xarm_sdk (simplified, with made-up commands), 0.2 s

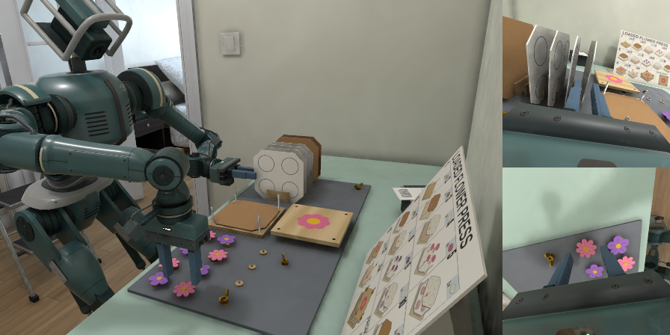R 574 -332 815, 0 1 -100, -100 0 0, 52. L 514 129 843, 100 -1 0, -1 -100 1, 19. Base. Camera 959 -818 1232, -41 85 -33, 91 42 -4
right.set_servo_cartesian([573.5, -332.0, 815.3, -179.8, 0.9, -90.1])
right.set_gripper_position(401)
left.set_servo_cartesian([514.4, 128.5, 842.7, 100.4, -89.7, 79.0])
left.set_gripper_position(147)
base.move(0.0, 0.0, 0.0)

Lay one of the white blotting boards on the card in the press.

right.set_servo_cartesian([573.6, -332.0, 815.3, -179.9, 0.9, -90.1])
left.set_servo_cartesian([514.0, 129.2, 842.5, 106.6, -89.7, 72.9])
left.set_gripper_position(0)
base.move(0.0, -0.3, 0.0)
